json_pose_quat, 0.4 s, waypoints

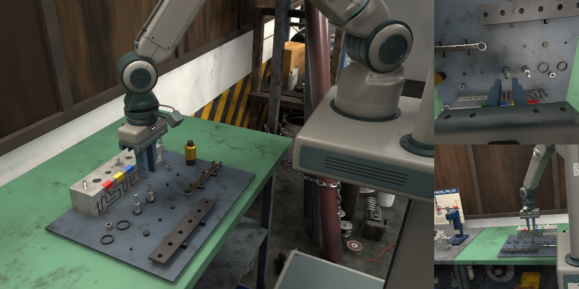R 451 384 97, -1 -1 -100, -1 100 -1, 20. Base. Camera -16 968 556, 40 -79 -47, -89 -45 0
{"arm": {"position": [0.451, 0.384, 0.097], "rotation": [0.004, 0.003, -1.000, 0.003], "gripper": 0.020}, "base": [0.000, 0.000, 0.000]}

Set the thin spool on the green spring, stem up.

{"arm": {"position": [0.451, 0.384, 0.061], "rotation": [0.005, 0.003, -1.000, 0.002]}}
